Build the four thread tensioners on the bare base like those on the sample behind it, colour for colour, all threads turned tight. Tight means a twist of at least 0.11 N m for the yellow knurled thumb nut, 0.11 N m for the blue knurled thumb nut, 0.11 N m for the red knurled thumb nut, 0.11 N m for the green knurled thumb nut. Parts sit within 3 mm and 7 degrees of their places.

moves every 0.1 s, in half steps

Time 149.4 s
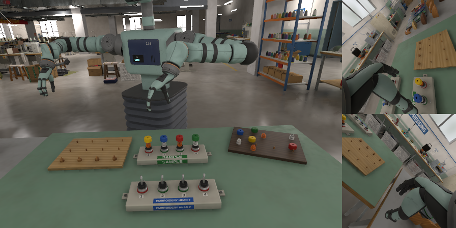C522 R351564491500600500493500400050t512508605i520571606m505570606e338516586 L486563431500600500569500572081t513510603i518411604m503410605e574525468

Le481600507
Le469606508
Le459602509
Le467566506
L500496502
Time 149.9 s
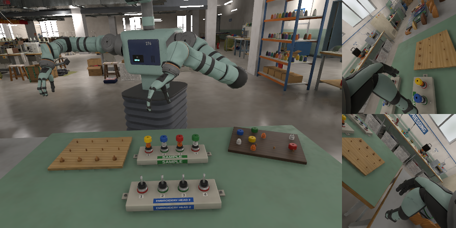C522 R351564491500600500493500400050t512508605i520571606m505570606e338516586 L486563431500600500569500572081t513510603i518411604m503410605e566549471

hold
hold
hold
hold
Li501500500m501500500
Li502500500
Lm502500500
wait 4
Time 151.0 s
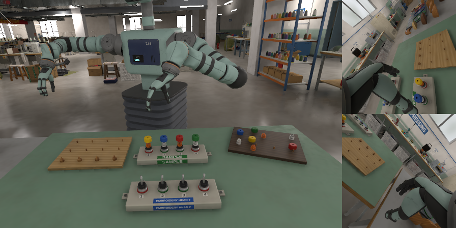C522 R351564491500600500493500400050t512508605i520571606m505570606e338516586 L486563431500600499569500572081t513510603i520411604m506411605e566549471

L523504505500498500500t500496501i500507501m500504500
L547510508500494500500t500491501i500513501m500510500
L574518510500490500500t500488501i500514501m500512500e550508558
L592524512500486500500t500487500i500511500m500512500e557514577
L599526513500486500500t500489500i500510500m500512500e554512586
